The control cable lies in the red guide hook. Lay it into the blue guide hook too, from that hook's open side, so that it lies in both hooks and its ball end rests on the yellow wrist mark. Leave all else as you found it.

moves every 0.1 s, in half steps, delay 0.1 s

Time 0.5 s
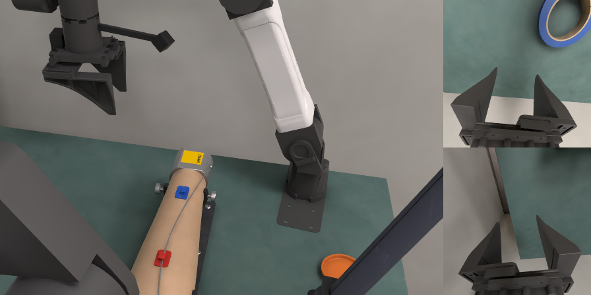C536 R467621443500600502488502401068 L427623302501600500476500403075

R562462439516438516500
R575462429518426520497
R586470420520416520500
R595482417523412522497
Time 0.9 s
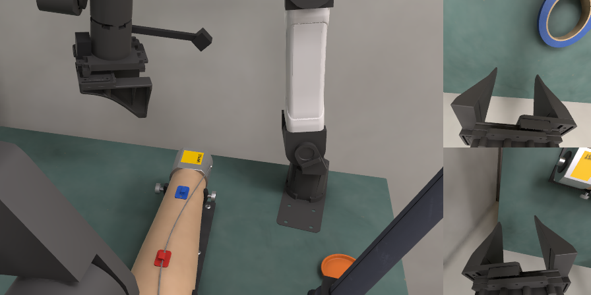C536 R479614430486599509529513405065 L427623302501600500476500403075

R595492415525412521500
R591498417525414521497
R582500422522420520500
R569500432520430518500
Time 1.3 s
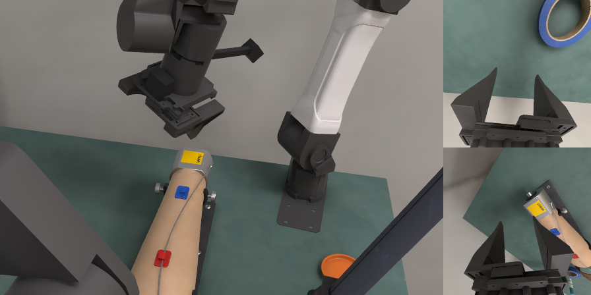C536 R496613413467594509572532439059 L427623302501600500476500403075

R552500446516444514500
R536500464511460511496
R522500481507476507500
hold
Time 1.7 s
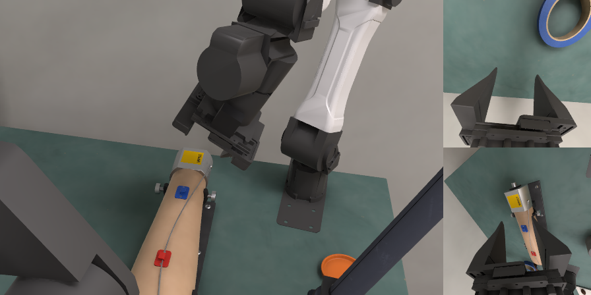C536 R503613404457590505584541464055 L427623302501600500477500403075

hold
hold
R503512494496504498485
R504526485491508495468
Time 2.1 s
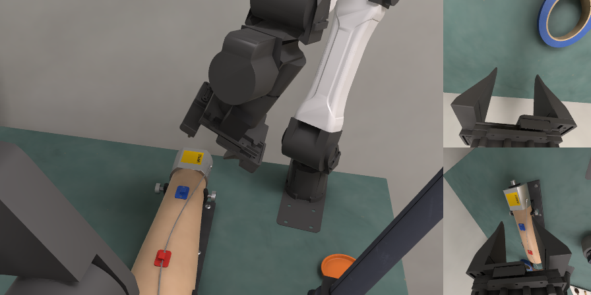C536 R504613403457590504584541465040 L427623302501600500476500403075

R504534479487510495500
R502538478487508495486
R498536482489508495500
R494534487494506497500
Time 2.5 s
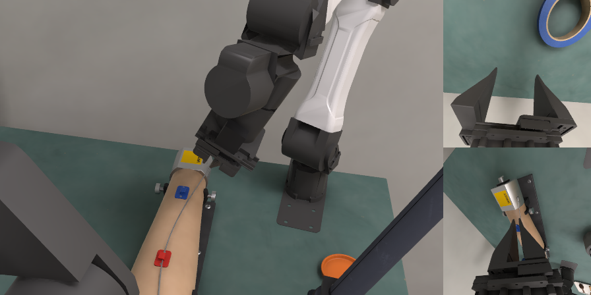C536 R504620400460592499583536457008 L427623302501600500477500403075

R495526492496504498500
R496520496
hold
R498506500
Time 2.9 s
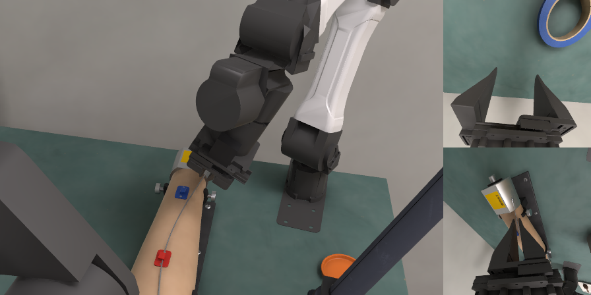C536 R503623399460592498582535455008 L427623302501600500476500403075

hold
R500504500
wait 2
R499506506
R499510508
R497512508
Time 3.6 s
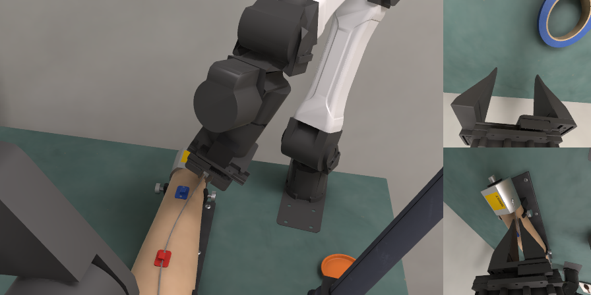C536 R503624400461592499582535455008 L427623302501600500476500403075

R496510502
R496510500
R498508500
R498508500500500500503
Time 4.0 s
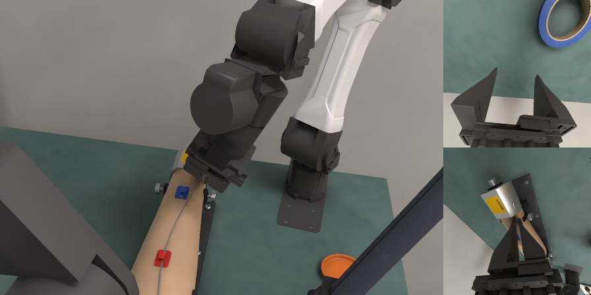C536 R503625400460592498582535455009 L427623302501600500476500403075

R498510500500500500503
R496508500500500500495
hold
R498506500500498500500
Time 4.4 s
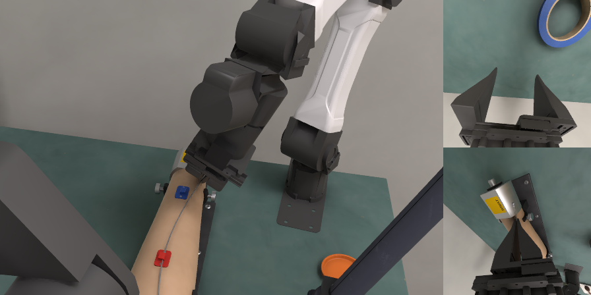C536 R503625400461592498582534455002 L427623302501600500476500403075

R500502500500488498500
R500494500502478496500
R498488500503474492500
R494484501507474489500
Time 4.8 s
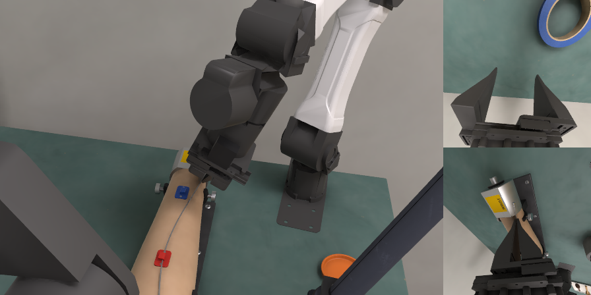C536 R503625400464593495588532465002 L427623302501600500476500403075

R490484501507478491500
R490488501507484491500
R492494501504490496500
R494496501502494498500
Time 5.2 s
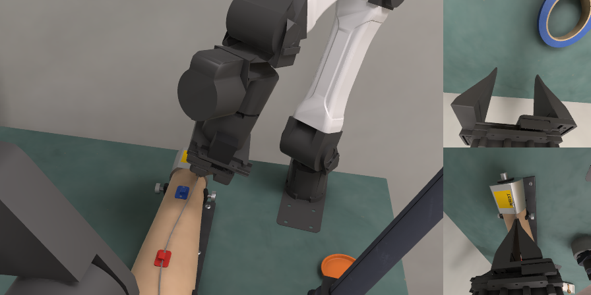C536 R501623401469595495593529477002 L427623302501600500477500403075

hold
hold
hold
R498502500510498497500
R496504500522498496500
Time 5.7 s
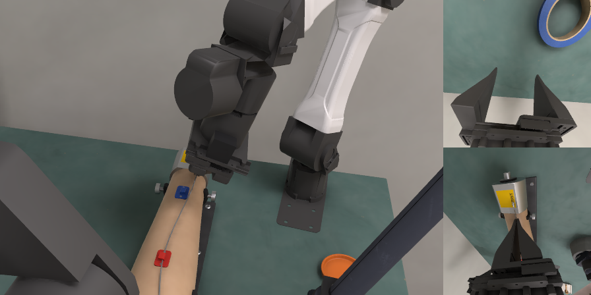C536 R501622401470595496593529478002 L427623302501600500476500403075

R492504503526500495500
R490502503520504498500
R488498503508508499500
R486496502496510500500
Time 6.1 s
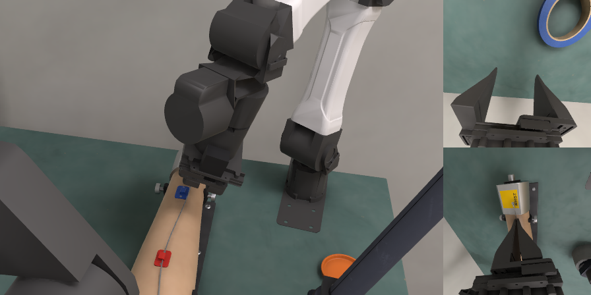C536 R499623401472596509594529481002 L427623302501600500477500403075

R486496502488508501500
R488496501482506502500
R492496501480504504500
R498498500482502504513
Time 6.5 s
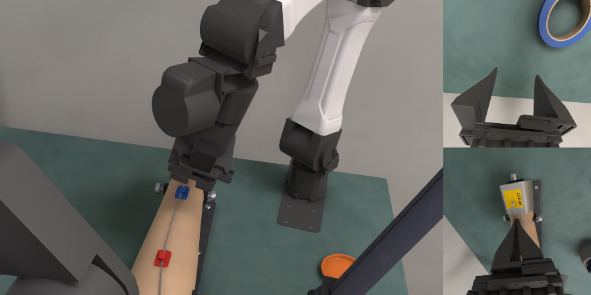C536 R497623402472596503592528474002 L427623302501600500476500403075

hold
hold
hold
R498500500498498500500
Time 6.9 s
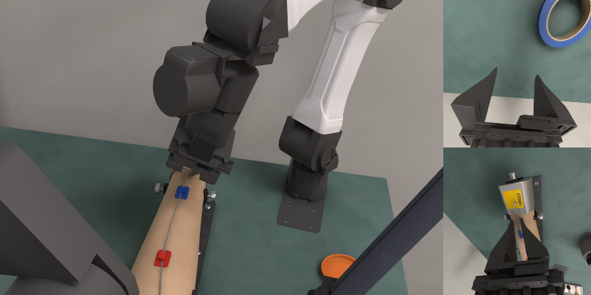C536 R497622402470596497592528472015 L427623302501600500476500403075

hold
R500500500
hold
hold
R502494498498500502503
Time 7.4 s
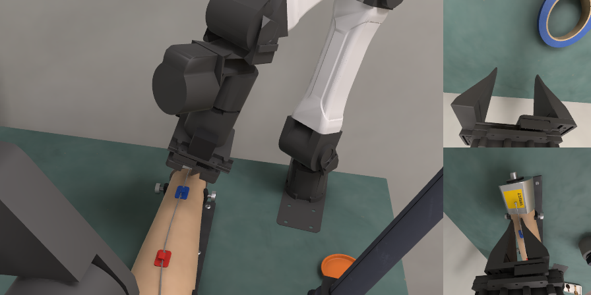C536 R497622402470595497592528472015 L427623302501600500476500403075

R506482497496500502521
R512464501492500503500
R517446506486500504524
R521434512480500504500
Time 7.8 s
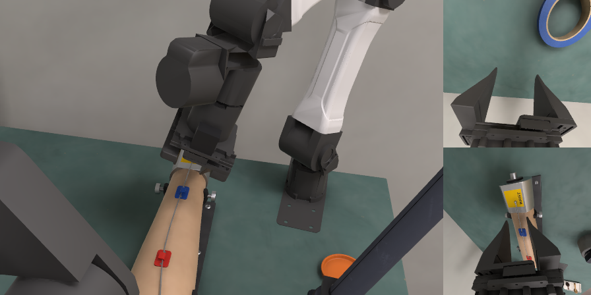C536 R498618402469595494592528471047 L427623302501600500477500403075

R524432517476498505517
R520442520480498504500
R516458516484500504500
R509476509
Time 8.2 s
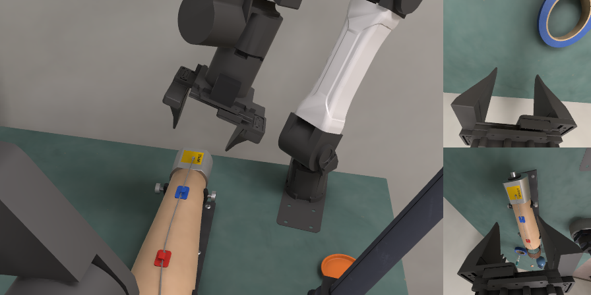C536 R502607405467592481591527469075 L427623302501600500476500403075

R504490504496500500500
hold
hold
hold
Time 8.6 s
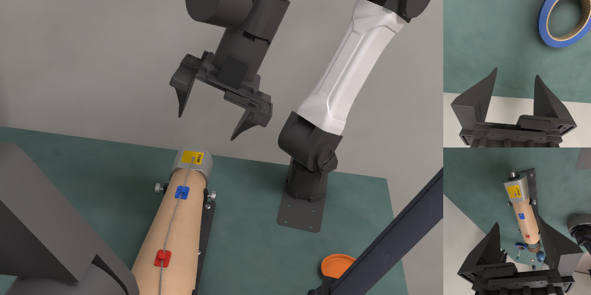C536 R503605406466592479591526468075 L427623302501600500476500403075

hold
hold
hold
hold
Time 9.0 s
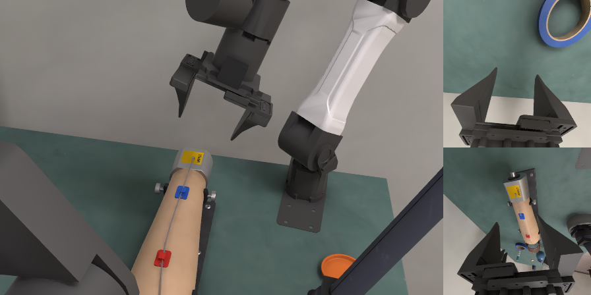C536 R503605406466592479591526468075 L427623302501600500476500403075

hold
hold
hold
hold
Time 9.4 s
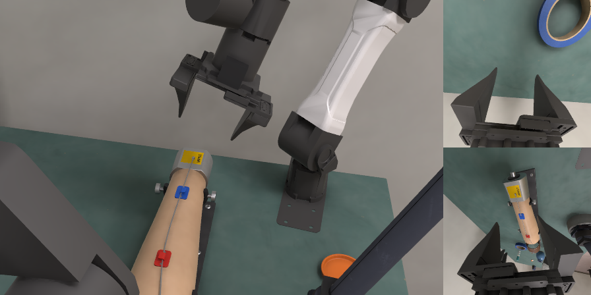C536 R503605406466592479591526468075 L427623302501600500476500403075

done
